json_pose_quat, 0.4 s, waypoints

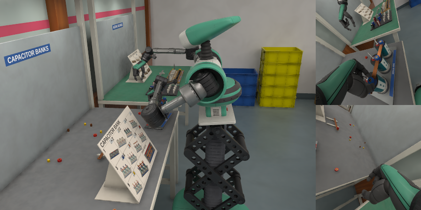R 524 -497 223, 1 0 -100, 76 65 1, 16, tips 15 25 124, 15 69 125, 6 44 74, -10 40 66, -21 39 59. L 335 -156 143, -1 -1 -100, -56 83 0, 10, tips 17 -29 124, 15 -64 126, 6 -45 68, -10 -42 60, -22 -41 54. Base. Camera 58 1493 784, 15 -92 -36, -99 -15 -3
{"right": {"position": [0.524, -0.497, 0.223], "rotation": [0.007, 0.420, 0.908, 0.002], "gripper": 0.016, "thumb": [0.015, 0.025, 0.124], "index": [0.015, 0.069, 0.125], "middle": [0.006, 0.044, 0.074], "ring": [-0.010, 0.040, 0.066], "little": [-0.021, 0.039, 0.059]}, "left": {"position": [0.335, -0.156, 0.143], "rotation": [0.006, 0.291, -0.957, 0.004], "gripper": 0.010, "thumb": [0.017, -0.029, 0.124], "index": [0.015, -0.064, 0.126], "middle": [0.006, -0.045, 0.068], "ring": [-0.010, -0.042, 0.060], "little": [-0.022, -0.041, 0.054]}, "base": [0.000, 0.000, 0.000]}

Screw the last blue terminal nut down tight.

{"right": {"ring": [-0.010, 0.040, 0.065]}, "left": {"gripper": 0.000, "thumb": [0.014, -0.043, 0.121], "index": [0.017, -0.048, 0.122], "middle": [0.006, -0.045, 0.069], "ring": [-0.010, -0.042, 0.061], "little": [-0.022, -0.041, 0.056]}}
